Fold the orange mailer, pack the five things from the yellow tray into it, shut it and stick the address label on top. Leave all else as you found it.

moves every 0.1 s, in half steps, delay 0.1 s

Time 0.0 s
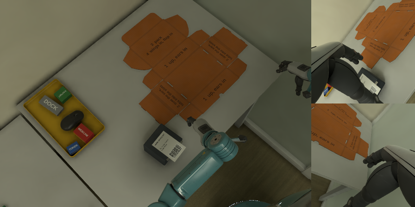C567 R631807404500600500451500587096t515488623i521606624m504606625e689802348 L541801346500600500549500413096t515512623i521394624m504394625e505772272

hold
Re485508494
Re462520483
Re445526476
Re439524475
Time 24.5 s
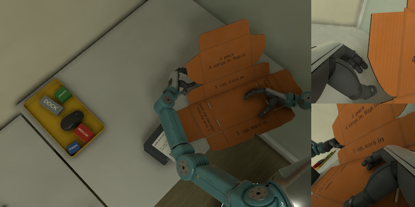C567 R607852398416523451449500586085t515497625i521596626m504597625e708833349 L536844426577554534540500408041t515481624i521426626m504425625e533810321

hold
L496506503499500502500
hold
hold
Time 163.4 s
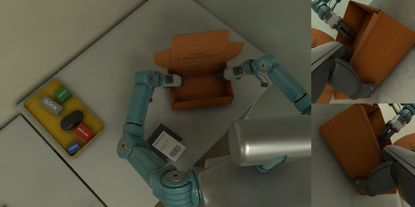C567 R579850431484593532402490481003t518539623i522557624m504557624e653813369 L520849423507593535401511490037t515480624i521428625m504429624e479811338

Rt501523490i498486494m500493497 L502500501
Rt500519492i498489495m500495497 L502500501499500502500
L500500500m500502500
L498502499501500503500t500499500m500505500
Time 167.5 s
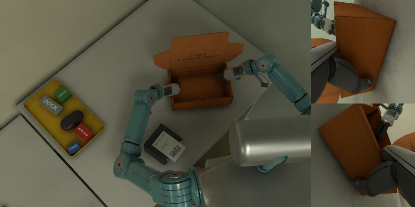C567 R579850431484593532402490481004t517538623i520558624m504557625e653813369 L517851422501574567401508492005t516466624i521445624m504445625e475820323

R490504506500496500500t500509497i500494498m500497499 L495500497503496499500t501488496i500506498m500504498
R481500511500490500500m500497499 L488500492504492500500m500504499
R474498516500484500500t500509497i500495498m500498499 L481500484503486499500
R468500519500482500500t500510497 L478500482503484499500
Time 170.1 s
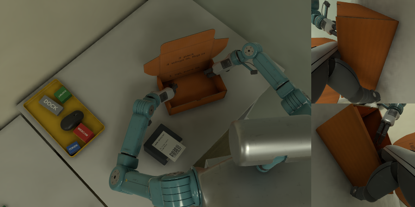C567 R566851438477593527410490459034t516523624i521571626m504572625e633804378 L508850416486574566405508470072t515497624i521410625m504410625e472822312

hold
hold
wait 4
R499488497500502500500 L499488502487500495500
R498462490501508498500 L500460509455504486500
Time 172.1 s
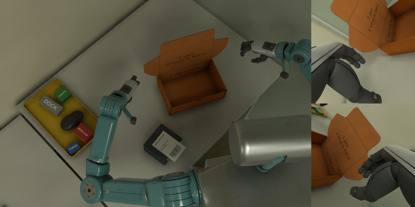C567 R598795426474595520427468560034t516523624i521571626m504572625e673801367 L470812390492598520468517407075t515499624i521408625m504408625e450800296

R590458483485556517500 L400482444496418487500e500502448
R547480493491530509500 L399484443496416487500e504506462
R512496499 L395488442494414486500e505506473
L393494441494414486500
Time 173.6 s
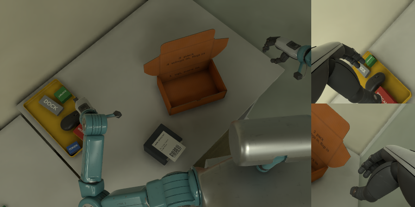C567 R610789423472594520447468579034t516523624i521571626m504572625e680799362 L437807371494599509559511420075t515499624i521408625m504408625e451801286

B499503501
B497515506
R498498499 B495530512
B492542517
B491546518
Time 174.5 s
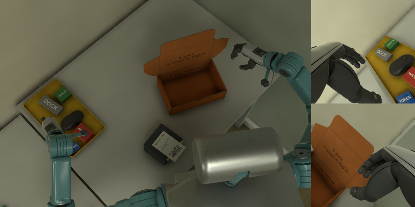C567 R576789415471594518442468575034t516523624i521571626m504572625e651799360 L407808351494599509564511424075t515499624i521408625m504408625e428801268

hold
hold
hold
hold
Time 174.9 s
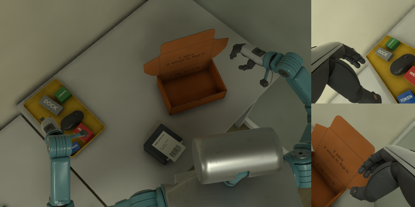C567 R578789416470594518442468575034t516523624i521571626m504572625e652799360 L409807352493599508564511424075t515499624i521408625m504408625e428801268

hold
hold
hold
R500506500 L500506500
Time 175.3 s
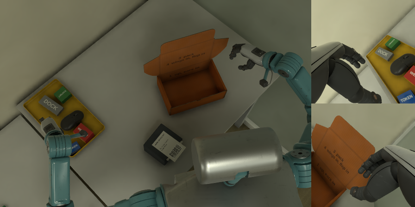C567 R578789416470594518442468575034t516523624i521571626m504572625e652799360 L409807352493599508564511424075t515499624i521408625m504408625e428801268

R499520502e508512502 L499518502e502524505
R501536503e512526508 L499536502498500499500e503546513
R500550504498500499500e512538508 L501552503e505560512
R499556502e514540503 L501556503e510562507
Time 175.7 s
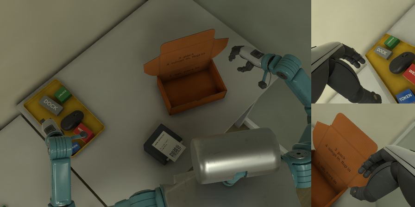C567 R578795416471594517442468575034t516523624i521571626m504572625e654805360 L409813353494600508564510424075t515499624i521408625m504408625e429809270

R500550500e512538502 L500548500e508558506
R500542500e511536505 L498540499e504552509
R500536500e510532507 L500538500e503550508
R501532498e512530508 L501534498e503548508
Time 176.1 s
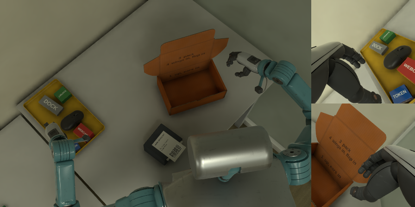C567 R577806417471594517442468575034t516523624i521571626m504572625e657812361 L409824353494600508564510424075t515499624i521408625m504408625e431821271

R502518496502500501500e510522512 L501520498502500501500e498540512
Re509508509 L501504498e498522508
R501498498 Le498506504
hold
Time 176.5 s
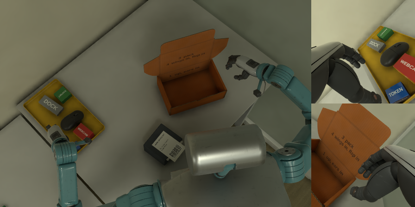C567 R578809416471594518442468575034t516523624i521571626m504572625e658815363 L409827352493599509564511424075t515499624i521408625m504408625e430827273

hold
hold
L492506537498498499500t500504500i500496500m500496500
L483510577497498496500t500506500i500494500m500494500
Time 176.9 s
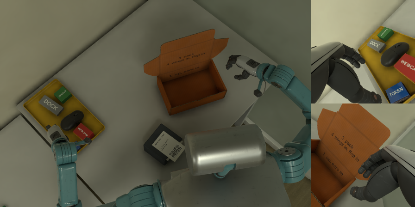C567 R578809416470594518442468575034t516523624i521571626m504572625e658815363 L409827353493599508564511424076t515499624i521408625m504408625e429825275

L476514607496496495500e467454577
L475518622494494495500e480468604
L474516629496492495500e499484628
L476514634496492495500
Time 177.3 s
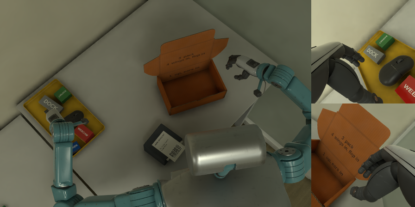C567 R578809416471594518442468575034t516523624i521571626m504572625e658815363 L404830376497600504567505426087t515505624i521402625m504402625e425818296

L477510637496494498500
L479508633496496498500
L483518615498496499500
L487528590500496500500
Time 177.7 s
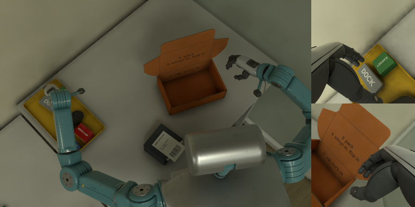C567 R578809416471594518442468575034t516523624i521571626m504572625e658815363 L399833403500600499571499429087t515505624i521402625m504402625e432813324

L492522550
L497508519
hold
hold
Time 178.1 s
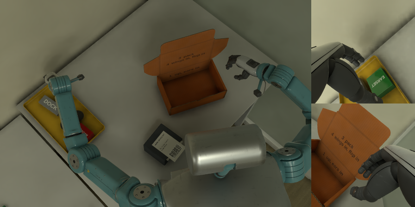C567 R578809416470594518442468575034t516523624i521571626m504572625e658815363 L398836412500600500572499430087t515505624i521402625m504402625e436811329

L500526500t500496500i500503500m500503500
L501550498t500491500i500508500m500509500
L501554498t500487500i500512500m500512500
L501544498t500488500i500512500m500512500
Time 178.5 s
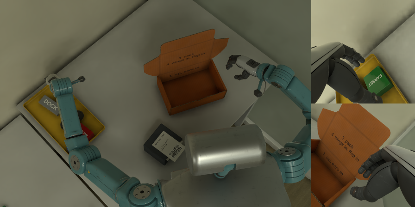C567 R578809416470594518442468575034t516523624i521571626m504572625e658815363 L398843412500600500571500430075t515498624i521408625m504408625e436814328

L500540500t500488500i500512500m500512500
L500538500t500489500i500512500m500512500
L500524500t500499500i500501500m500501500
Lt500496500i500501500m500499500
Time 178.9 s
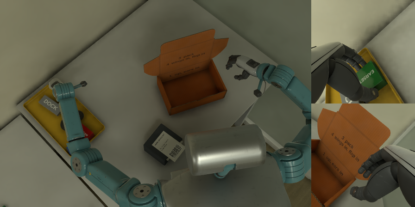C567 R578809416470594518442468575034t516523624i521571626m504572625e658815363 L398851412500600500571500430051t515487624i521421626m504421625e437817327

L500504500t500492499i499503499m500499499
Lt501491499m500502499
Lt501489499i500507499m500505499
Li500508500
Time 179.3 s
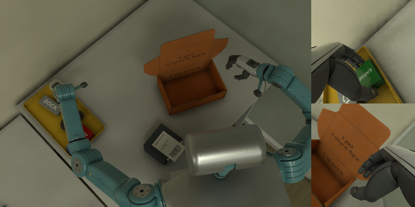C567 R578809416470594518442468575034t516523624i521571626m504572625e658815363 L398851412500600500571500430051t515486624i521420625m504419625e437817327

hold
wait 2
L505472496500506500500
L511444483501518498500
L533440454504548497500
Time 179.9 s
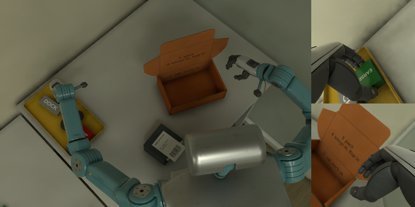C567 R578809416470594518442468575034t516523624i521571626m504572625e658815363 L399848411500600500569500428050t515486624i521421626m504420625e435816325

L557456424505576498500
R498500499 L578460410507584499500e454510384
L594458413507578499500
L607458423506566496500
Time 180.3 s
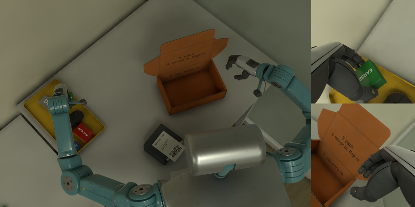C567 R577809416470594518442468575034t516523624i521571626m504572625e658815363 L411837396501600504525504403050t515486624i521421626m504421625e426819303

L614458435505554496500
L621458452504540497500
L626460468504526497500
L631464486502514496500
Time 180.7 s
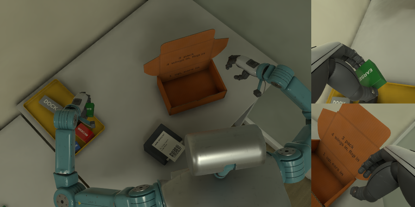C567 R578809416470594518442468575034t516523624i521571626m504572625e658815363 L436828384504600507489508401050t515486624i521421626m504421625e425819296

L634466502499508497500
L634472515
L633478526
L633486535
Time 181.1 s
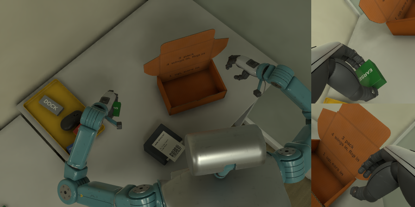C567 R578809416471594518442468575034t516523624i521571626m504572625e658815363 L465822385505600507484508402050t515486624i521421626m504421625e430820312

L632492541500502500500
L630500544499508502500
L629506546499514502500
L627514550497520501500
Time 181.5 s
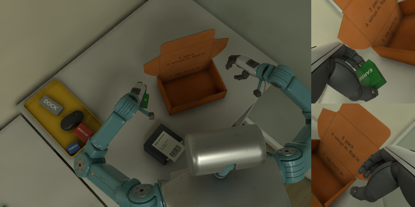C567 R578809416471594518442468575034t516523624i521571626m504572625e658815363 L493821394504600506481507402050t515486624i521421626m504421625e445821333

L625520551496528503500
L623528550498538504500
L624536548499548502500
L621544544499558502500e562482541
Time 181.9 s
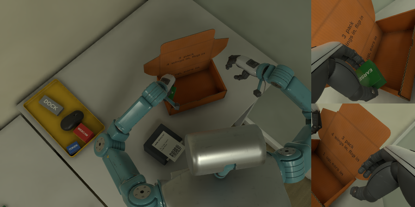C567 R578809416471594518442468575034t516523624i521571626m504572625e658815363 L520826404502600503459503409050t515486624i521421626m504421625e463819346

L618550543499568502500e564476537
L609558538497576501500e575480534
L601562532497580501500
L573564520500568500500
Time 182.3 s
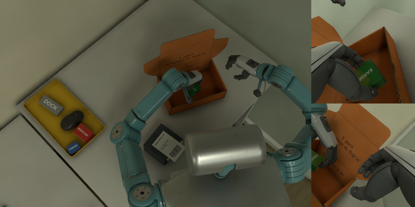C567 R578809416471594518442468575034t516523624i521571626m504572625e658815363 L544837412500600499419499441050t515486624i521421626m504421625e479814354

L544562511501548498500e541488512
L518558505502526496500e511492505
L503546504e496498500
L500526500e494502499
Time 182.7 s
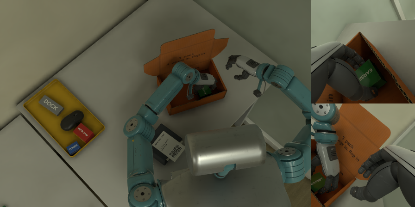C567 R578809416470594518442468575034t516523624i521571626m504572625e658815363 L553850415500600500405500468050t515486624i521421626m504421625e484812356

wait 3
Lt500492499i500505499m500502500
Lt500497500i500502500m500501500
Lt500501500i500499500m500499500
Lt500501500i500499500m500499500
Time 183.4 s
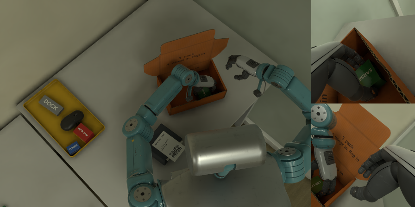C567 R578809416470594518442468575034t516523624i521571626m504572625e658815363 L553852414500600500405500468053t515488624i521419626m504419625e484812355

Lt500502500i500498500m500498500
Lt500502500i500498500m500497500
Lt500506500i500494500m500494500
Lt500510500i500489500m500489500
Lt500510500i500490500
hold
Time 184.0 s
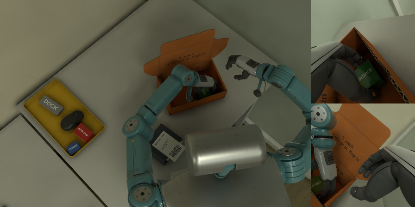C567 R578809416470594518442468575034t516523624i521571626m504572625e658815363 L553852414500600500405500468069t515495624i521411626m504411625e484813355

hold
hold
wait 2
L498494499
L494466499499498502500
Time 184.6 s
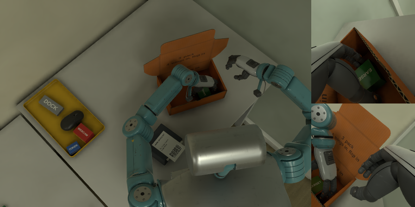C567 R578809416470594518442468575034t516523624i521571626m504572625e658815363 L553851414500600500405500468078t515500624i521407626m504407625e483813355

L483434494503492504500
L450424479508478506500
L415430465513466509500
L393442458514460512500
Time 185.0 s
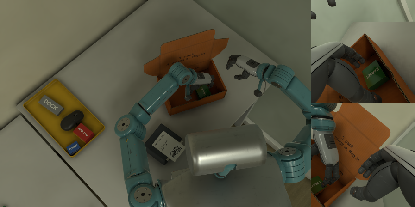C567 R578809416470594518442468575034t516523624i521571626m504572625e658815363 L542837411495600505411498454078t515500624i521407626m504407625e471809354

L388452456514458512500
L383466451514462512500
L380480449512468511500
L377492450509474509500
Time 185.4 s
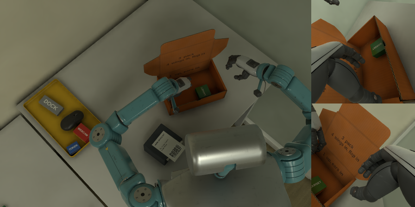C567 R578809416470594518442468575034t516523624i521571626m504572625e658815363 L517829401485598514427499431078t515500624i521407626m504407625e449808344

L377502450506480505500
L377508450503486504500e409492406
L376512452501492503500
L376510452
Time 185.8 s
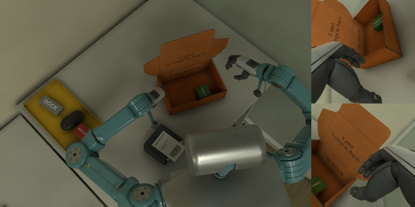C567 R578809416470594518442468575034t516523624i521571626m504572625e658815363 L491830390480597516435500424078t515500624i521407626m504407625e430807324

L376508452499498502500
L376506452
L376504452
L374500453500500500500
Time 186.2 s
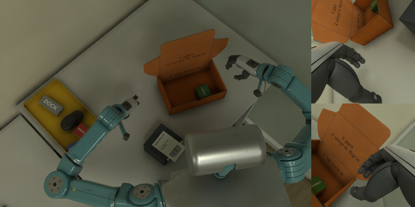C567 R578809416470594518442468575034t516523624i521571626m504572625e658815363 L464831380480597516436499423078t515500624i521407626m504407625e418799297

L374498453
L375496454
L379496456
L392504460
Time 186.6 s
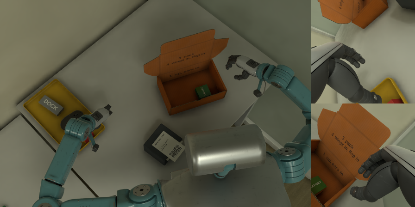C567 R578809416470594518442468575034t516523624i521571626m504572625e658815363 L438830370480597516436500423078t515500624i521407626m504407625e416785275

L413514469500498500500
L449512481
L483504494
hold
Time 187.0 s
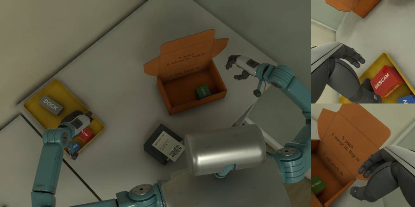C567 R578809416470594518442468575034t516523624i521571626m504572625e658815363 L425832366480597516437500423078t515500624i521407626m504407625e418779270

hold
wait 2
L503500499
hold
hold
